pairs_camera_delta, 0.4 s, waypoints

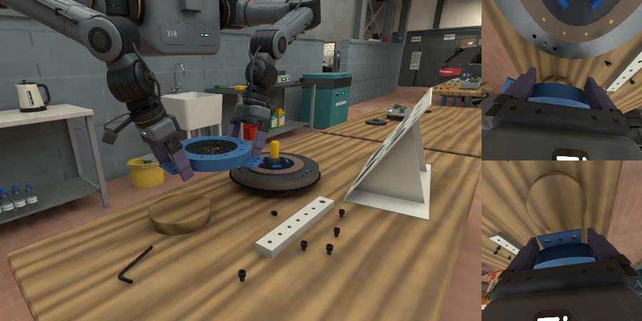R -151 16 648, 28 80 52, -64 -25 73, 94. L 5 -29 770, -24 96 11, 64 24 -73, 94. Base. Camera 1218, -2 -94 -33

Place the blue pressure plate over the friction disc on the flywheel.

R: position x=+52 y=-44 z=+45 rotation rx=+1.0 ry=+7.3 rz=+0.7 | L: position x=+49 y=-34 z=+15 rotation rx=-0.9 ry=+6.7 rz=+3.9 | base forward=+0 left=+0 turn_left=+0.0
